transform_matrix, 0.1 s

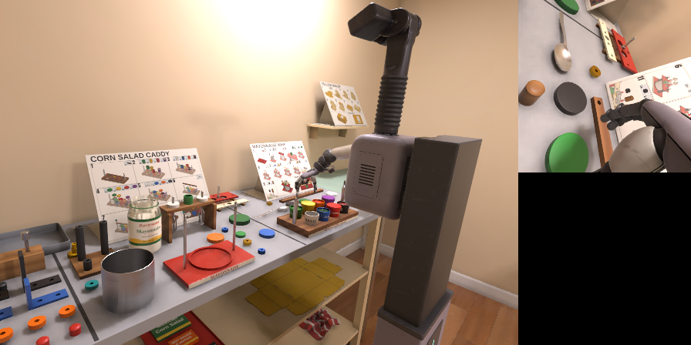R 531 -332 917, -1 1 -100, 71 71 0, 74, tips 13 -4 105, 20 82 106, 6 82 105, -8 34 55. Base. Camera -291 806 1317, 69 -68 -23, -69 -72 6
matrix: -0.706 0.708 -0.007 0.531 0.708 0.706 0.005 -0.332 0.008 -0.001 -1.000 0.917; gripper: 0.074; thumb: 0.013 -0.004 0.105; index: 0.020 0.082 0.106; middle: 0.006 0.082 0.105; ring: -0.008 0.034 0.055
base: 0.000 0.000 0.000

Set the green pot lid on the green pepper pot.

matrix: -0.706 0.708 -0.001 0.530 0.708 0.706 0.000 -0.332 0.001 -0.001 -1.000 0.894
